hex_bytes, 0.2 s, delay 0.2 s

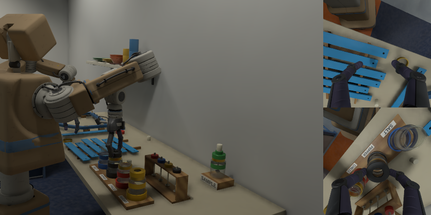R -175 412 1185, 1 100 0, 30 -1 95, 47, tips 0 -30 144, 0 33 146. L -470 426 1562, 0 100 0, -79 0 61, 69, tips 0 43 146, 0 -43 147. Base. Camera 527, 1 18 98, 100 -4 0

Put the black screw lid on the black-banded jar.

7FF8047AA800800800B828006338C0800A8E94E7FA802804800800800731800800800800800800800800800
